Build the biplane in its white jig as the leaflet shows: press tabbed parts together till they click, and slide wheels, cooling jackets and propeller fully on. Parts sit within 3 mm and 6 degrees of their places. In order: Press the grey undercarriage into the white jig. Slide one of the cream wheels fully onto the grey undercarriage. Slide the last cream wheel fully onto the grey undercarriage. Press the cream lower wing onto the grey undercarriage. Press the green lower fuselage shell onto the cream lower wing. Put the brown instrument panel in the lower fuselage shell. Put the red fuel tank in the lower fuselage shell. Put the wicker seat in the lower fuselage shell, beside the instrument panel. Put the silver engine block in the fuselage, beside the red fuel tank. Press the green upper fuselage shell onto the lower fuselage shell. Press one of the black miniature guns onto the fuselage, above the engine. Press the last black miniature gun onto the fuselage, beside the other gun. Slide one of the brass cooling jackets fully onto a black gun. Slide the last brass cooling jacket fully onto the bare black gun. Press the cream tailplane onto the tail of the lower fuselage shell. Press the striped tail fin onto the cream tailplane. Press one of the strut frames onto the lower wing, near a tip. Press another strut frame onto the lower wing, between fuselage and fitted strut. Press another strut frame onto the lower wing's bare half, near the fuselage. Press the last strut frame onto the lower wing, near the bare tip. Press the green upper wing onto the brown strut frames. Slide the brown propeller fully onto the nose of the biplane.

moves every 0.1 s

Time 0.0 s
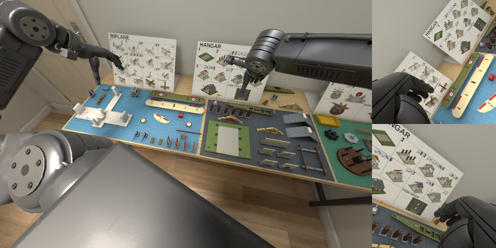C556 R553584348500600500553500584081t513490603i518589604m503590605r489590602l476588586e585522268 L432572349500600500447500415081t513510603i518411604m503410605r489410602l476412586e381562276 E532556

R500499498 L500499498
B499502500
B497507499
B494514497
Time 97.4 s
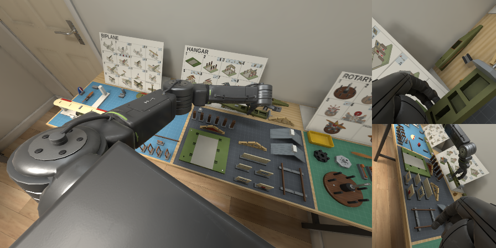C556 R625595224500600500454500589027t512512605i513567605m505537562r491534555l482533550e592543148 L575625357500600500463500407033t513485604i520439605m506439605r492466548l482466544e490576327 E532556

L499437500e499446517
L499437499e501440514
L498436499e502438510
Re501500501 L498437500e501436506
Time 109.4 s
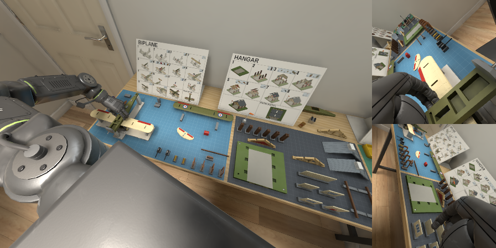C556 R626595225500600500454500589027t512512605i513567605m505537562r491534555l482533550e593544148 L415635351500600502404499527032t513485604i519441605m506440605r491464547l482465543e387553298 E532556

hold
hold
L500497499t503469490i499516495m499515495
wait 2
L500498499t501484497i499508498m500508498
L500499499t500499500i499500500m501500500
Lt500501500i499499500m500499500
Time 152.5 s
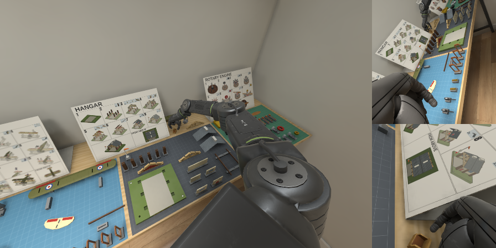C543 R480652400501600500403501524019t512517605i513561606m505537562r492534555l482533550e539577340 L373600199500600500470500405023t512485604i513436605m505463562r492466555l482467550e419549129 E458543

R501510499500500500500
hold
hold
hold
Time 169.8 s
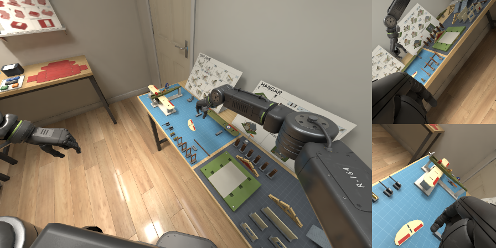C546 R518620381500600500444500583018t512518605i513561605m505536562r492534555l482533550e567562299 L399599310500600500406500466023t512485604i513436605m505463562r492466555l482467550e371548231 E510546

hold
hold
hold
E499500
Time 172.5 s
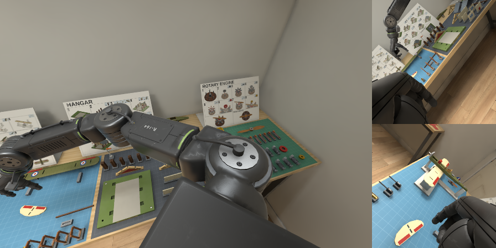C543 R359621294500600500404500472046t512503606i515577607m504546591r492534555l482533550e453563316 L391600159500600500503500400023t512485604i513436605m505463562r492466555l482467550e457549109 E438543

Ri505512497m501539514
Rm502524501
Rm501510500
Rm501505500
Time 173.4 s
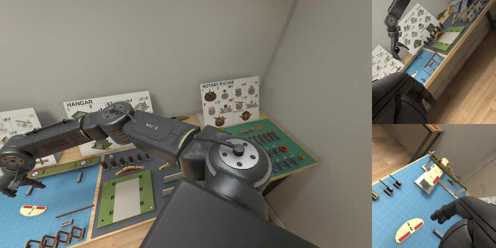C543 R361621296500600500404500472066t513501605i520578607m505582605r492534555l482533550e454563318 L391600159500600500503500400023t512485604i513436605m505463562r492466555l482467550e457549109 E438543

R533499531500502500500t499511500m500488500
R545499542t500512500i500493499m500488500
R553499550500503500500t500507500i500489500m500488500e548491551
R559499555499503500500t500503500i500499500m500499500e556491551
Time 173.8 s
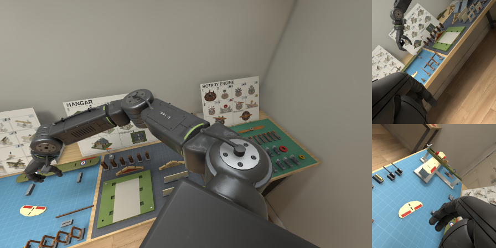C543 R374621309499600501403500475042t513513604i520568605m505567605r492534555l482533550e465561332 L391600159500600500503500400023t512485604i513436605m505463562r492466555l482467550e457549109 E438543

R562499557499504499500t501513498i500495500m500496499r500500499l501500499e559492546
R562499558499504499500t500501500i500498500m500497500r501500500l501499500e560494540
R562499558500504499500t500500501i500495500m500495500r500500501
R562500558500505499500t500505499i500496499m500496499r499500500
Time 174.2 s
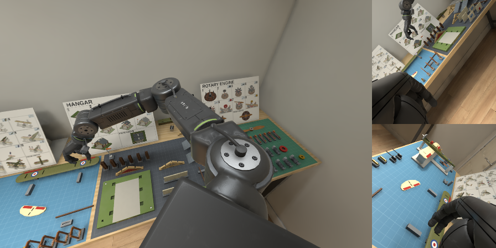C543 R393621327499600501402499479036t513516605i520565605m505564605r492534556l482532550e484558346 L391600159500600500503500400023t512485604i513436605m505463562r492466555l482467550e457549108 E438543

R562500559500506499500t502521495i499490499m500491498r500500498l500500498
R562500559499506499500t500498500i500499500m500500501r500500499l500501500
R562499559499506500500m500503501r500500501l500500501e562496514
R562499558500506500500r500500501l500500501 Le499501500
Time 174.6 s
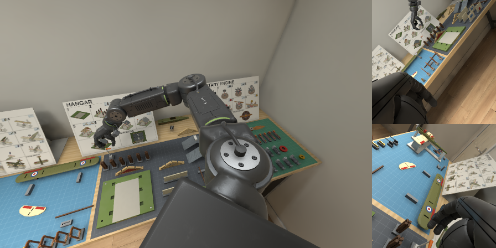C543 R410621343500600500401500485029t513521604i519562605m505562605r492534555l482533550e505558353 L390600159500600500503500400023t512485604i513436605m505463562r492466555l482467550e457549108 E438543

R562499558500506500500
R562499558500506499500
R562500558500506499500
R562500558500506499500
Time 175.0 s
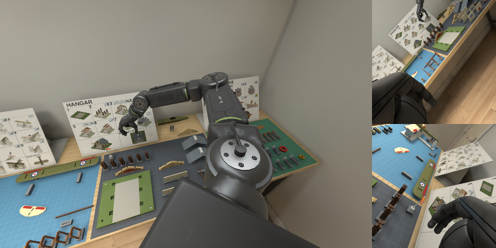C543 R432621364500600500400500493036t513515605i520563605m505564605r492534555l482533550e523557354 L390600159500600500503500400023t512485604i513436605m505463562r492466555l482467550e456550108 E438543

R561500558500506500500
R561500558500506500500
R561499558500506500500
R561499558500506500500
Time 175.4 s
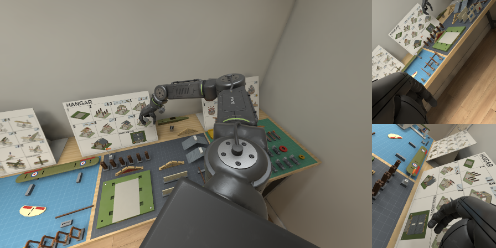C543 R451621383499600500400499499036t513515605i520563605m505564605r492534555l482533550e536557352 L390600159500600500503500400023t512485604i513436605m505463562r492466555l482467550e456550108 E438543

R561500557500506500500
R559502555500506500500
R555508551500505499500
R543523540501504499500
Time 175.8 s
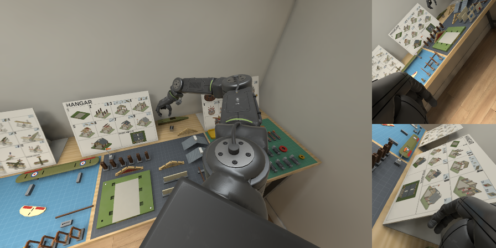C543 R469622401499600499400499505036t513515605i520563605m505564605r492534555l482533550e541557351 L390600159500600500503500400023t512485604i513436605m505463562r492466555l482467550e456550108 E438543

R530540528501503500500
R517552515501502500500
R508555507
R504546502
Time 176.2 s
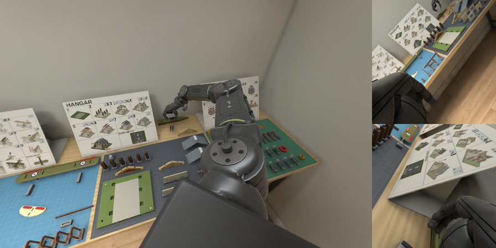C543 R475638406499600499400499507036t513515605i520563605m505564605r492534555l482533550e536562351 L390600159500600500503500400023t512485604i513436605m505463562r492466555l482467550e456550108 E438543

R502533500
R501518499
R501508499
hold
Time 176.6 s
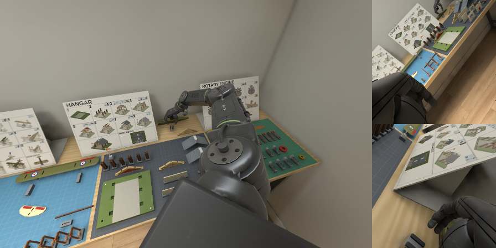C543 R475645406499600500400499508036t513515605i520563605m505564605r492534555l482533550e532566352 L390600159500600500503500400023t512485604i513436605m505463562r492466555l482467550e456550108 E438543

hold
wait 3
R500499499
R499499498
hold
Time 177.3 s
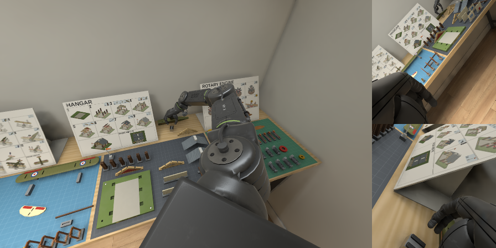C543 R475645406499600500400499508036t513515605i520563605m505564605r492534555l482533550e532567352 L390600159500600500503500400023t512485604i513436605m505463562r492466555l482467550e456550108 E438543

hold
hold
R501501499
R501503499
R500505499
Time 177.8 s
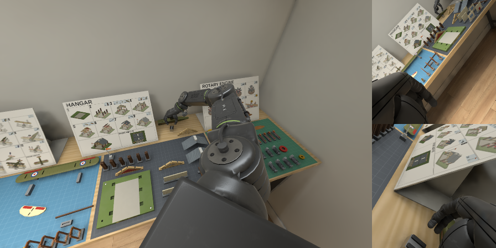C543 R475645406499600500400499508036t513515605i520563605m505564605r492534555l482533550e532567352 L390600159500600500503500400023t512485604i513436605m505463562r492466555l482467550e456550108 E438543

R500506500
R500508500
R501510499
R500514499
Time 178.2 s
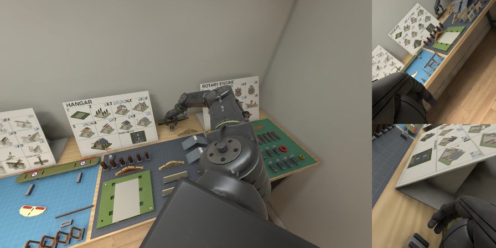C543 R475648406499600500400499508036t513515605i520563605m505564605r492534555l482533550e531568351 L390600159500600500503500400023t512485604i513436605m505463562r492466555l482467550e456550108 E438543

R501518499e493515497
R500518499e492518497
R501516499
R501510499
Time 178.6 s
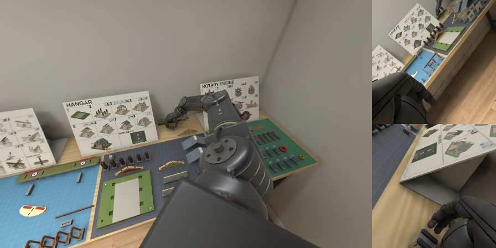C543 R474653406499600500400499508036t513515605i520563605m505564605r492534555l482533550e528573351 L390600159500600500503500400023t512485604i513436605m505463562r492466555l482467550e456550108 E438543

R501505499
hold
hold
hold
Rt500506500i500496500m500495500
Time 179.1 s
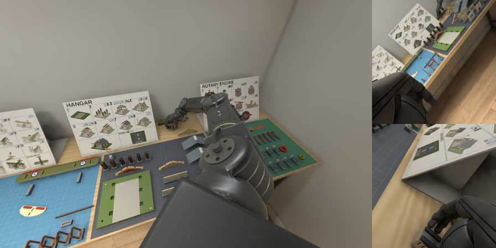C543 R475655406499600500400499508035t513515605i520563605m505564605r492534555l482533550e528574350 L390600159500600500503500400023t512485604i513436605m505463562r492466555l482467550e456550108 E438543

hold
Rt500506500i500496500m500495500
Rt500505500i500496500m500495500
Rt500504500i500496500m500495500
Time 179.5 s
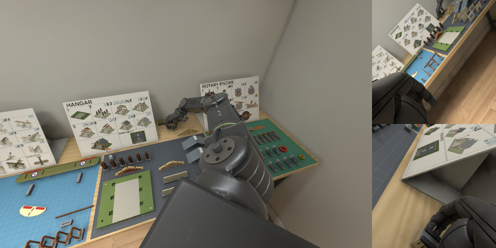C543 R475655406499600500400499508022t513523605i520558605m505557605r492534555l482533550e528574350 L390600159500600500503500400023t512485604i513436605m505463562r492466555l482467550e456550108 E438543

Rt500504500i500496500m500495500
Rt500499500i500496500m500498500
Rt500501500i500499500
Rt500507498m500498499
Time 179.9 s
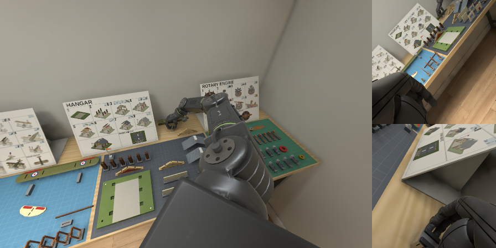C543 R475655406499600500400499508020t513522605i520555605m505555605r492534555l482533550e528574350 L390600159500600500503500400023t512485604i513436605m505463562r492466555l482467550e456550108 E438543

Rt501512497i500498499m500496498r500500497l500500498
Ri500497499l501500498
Ri499495499m500495499l501500498
R501497500t500508498r500500498l501501498
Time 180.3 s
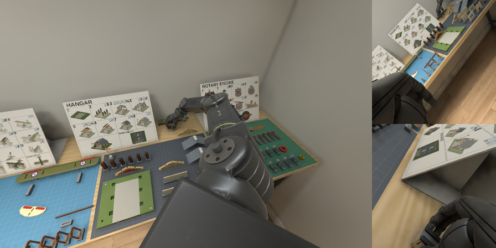C543 R475655406499600500400499508018t513525604i520556605m506555605r492534553l483533548e528574350 L390600159500600500503500400023t512485604i513436605m505463562r492466555l482467550e456550108 E438543

R501492500m499495498r500500498
R501485499r500500498l500500498
R501476499
R501467496t501509498i500496499r500500498l500500498
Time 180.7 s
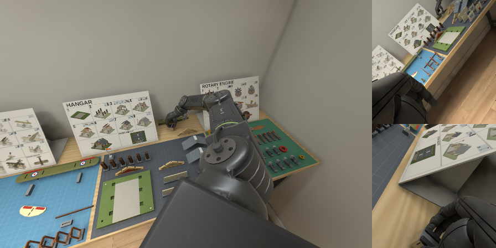C543 R475651406500600500400500508018t513525604i519555605m505555605r492533551l482533546e530572351 L390600159500600500503500400023t512485604i513436605m505463562r492466555l482467550e456550108 E438543

R502459489
R504453482
R506448474r500501498l500501499
R507447470
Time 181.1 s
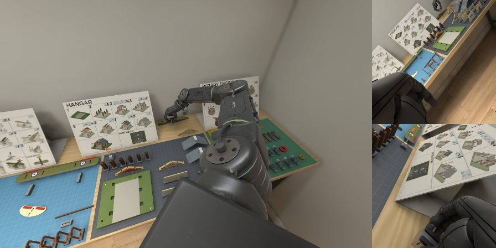C543 R476635400500600501400500508018t513524605i520555605m505555605r492534548l482534544e541562350 L390600159500600500503500400023t512485604i513436605m505463562r492466555l482467550e456550108 E438543

R506448469
R505455473
R504466480
R503478487t500509498r499501499l500501499
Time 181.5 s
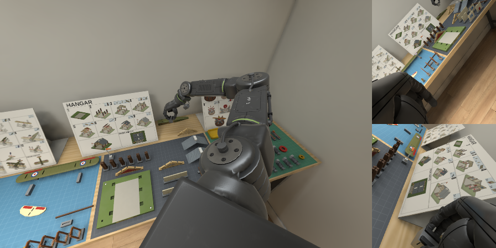C543 R477623393500600501400499508018t513524605i520555605m505555605r492534548l482534544e551554347 L390600159500600500503500400023t512485604i513436605m505463562r492466555l482467550e456550109 E438543

hold
hold
hold
hold
R501499499
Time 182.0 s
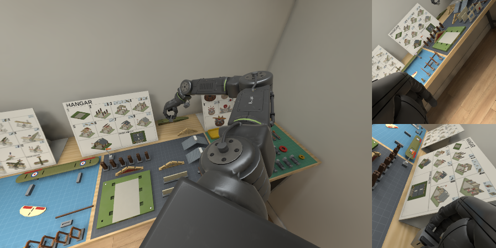C543 R477620391499600500400499508018t513524605i520555605m505555605r491535547l482535543e553552346 L390600159500600500503500400023t512485604i513436605m505463562r492466555l482467550e456550108 E438543

B505503503
B513509509
B523517515
B531523520
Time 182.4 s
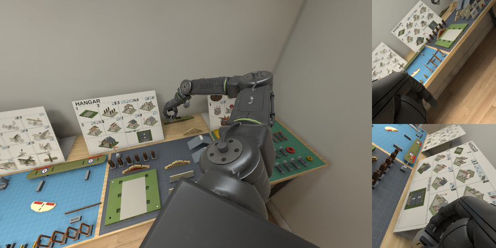C543 R476620391499600500400499508018t513524605i520555605m505555605r491535547l482535543e551552345 L389599159500600500503500400023t512485604i513436605m505463562r492466555l482467550e454550108 E438543

B539529525
B545534529
B549537532
B551539534
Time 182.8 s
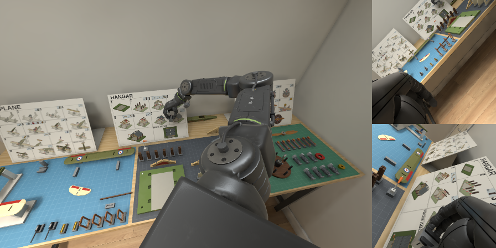C543 R477620391499600500400499508018t513524605i520555605m505555605r491535547l482535543e558552345 L390600159500600500503500400023t512485604i513436605m505463562r492466555l482467550e458550109 E438543

B553540535
B553540535
B551538533
B547535530
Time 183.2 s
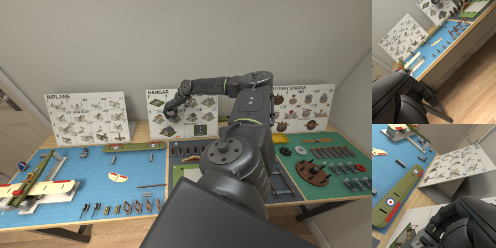C543 R477620391500600500400500508018t513524605i520555605m505555605r491535547l482535543e554552346 L390600159501600500503500400023t512485604i513436605m505463562r492466555l482467550e457550108 E438543

B541531527
B534526523
B526519518
B518513511
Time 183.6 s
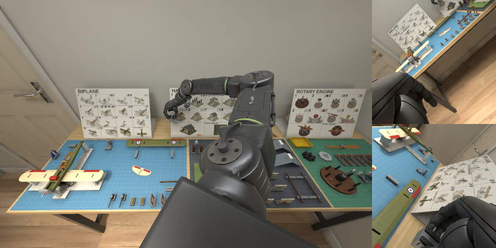C543 R478620391500600500400500508018t513524605i520555605m505555605r491535547l482535543e557552346 L391601159501600500503500400023t512485604i513436605m505463562r492466555l482467550e458550109 E438543

B508506505
hold
Rt500509497m501496499r500501500
hold
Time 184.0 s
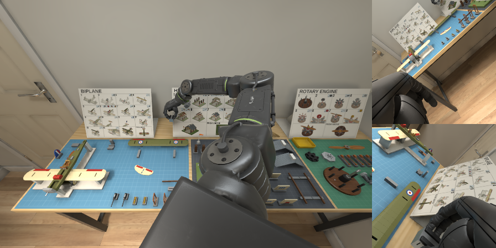C543 R478620391499600500400499508018t513524605i520555605m505555605r491535547l482535543e553552346 L390600159500600500503500400023t512485604i513436605m505463562r492466555l482467550e456550108 E438543

hold
hold
hold
hold
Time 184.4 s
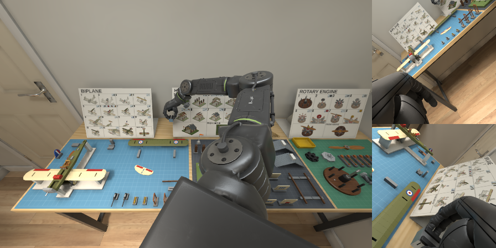C543 R477620391500600500400500508018t512525604i520555605m506555605r491536547l482535543e554552346 L390600159501600500503500400023t512485604i513436605m505463562r492466555l482467550e456550108 E438543

hold
E505501
E523501
E551501
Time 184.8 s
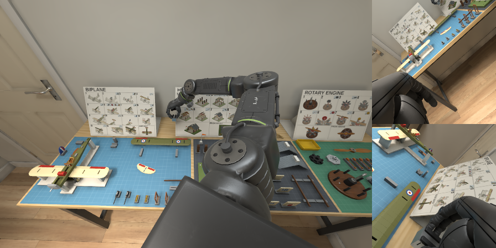C543 R481620392499600500401499510018t512525604i520555605m506555605r491536547l482535543e556552344 L388600162500600500501500400023t512485604i513436605m505463562r492466555l482467550e453550109 E440543

E585502
E614502
Rt502509498i499495498 E636503
E646503
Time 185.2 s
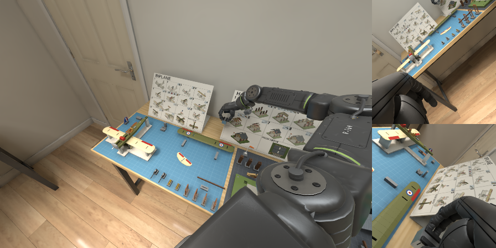C544 R550620384499600500414499550018t513525604i520555605m506555605r491536547l482535543e599552310 L371600213500600500459500409023t512485604i513436605m505463562r492466555l482467550e408549139 E464544

E645503
E632502
E608502
E575501
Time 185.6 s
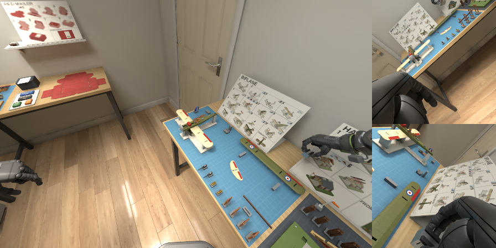C544 R627619329500600500456499590018t513524604i520555605m506555605r491536547l482535543e627552241 L383600286500600500416500446023t512485604i513436605m505463562r492466555l482467550e373549204 E498545

hold
hold
hold
hold
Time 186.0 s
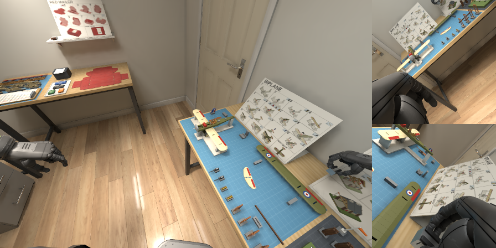C544 R640619310500600500469499595018t513524604i520555605m506555605r491536547l482535543e627552222 L392600302500600500409500459023t512485604i513436605m505463562r492466555l482467550e371549222 E506545

hold
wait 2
R495500502
R488500507
R475501514500499500500
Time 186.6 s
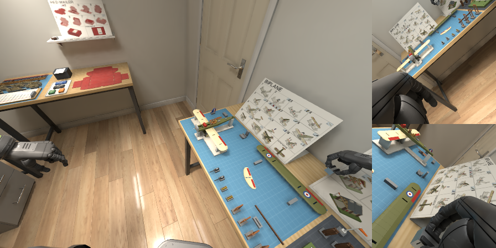C544 R639620311500600500469499595018t513524604i520555605m506555605r491536547l482535543e627552223 L392600302500600500409500459023t512485604i513436605m505463562r492466555l482467550e371549222 E506545

R463502522
R449502530500498500500
R439503537
R432503540500498501500
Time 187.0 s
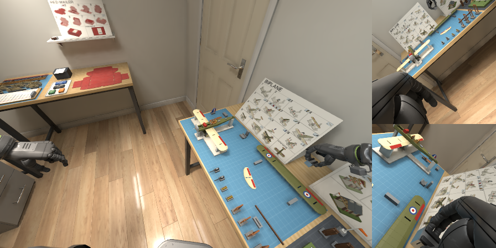C544 R623621321500600500467500595018t513524604i520555605m506555605r491536547l482535543e628555228 L392600302500600500409500459023t512485604i513436605m505463562r492466555l482467550e371549222 E506545

R430503542501498501500
R429503542501498501500
R429503542501498500500
R429503542501498500500e487521551
